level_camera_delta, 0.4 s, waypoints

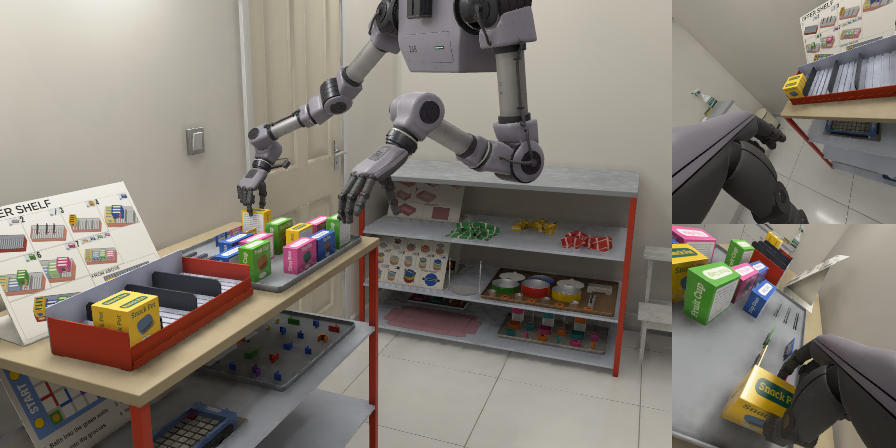R -277 473 2070, 0 100 0, -55 0 -84, 30, tips 15 16 124, 23 77 126, 5 44 74, -11 41 66, -27 38 59. L 64 289 1231, 0 100 0, 91 0 41, 96, tips 15 12 123, 26 -105 124, 5 -106 125, -16 -106 122, -40 -102 103. Base. Camera 558, 0 25 97, 100 1 0

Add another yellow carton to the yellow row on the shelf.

R500502501500500500493t500505500i500494500m500500500r500500500l500500500 L500500500500500500500 B500500500
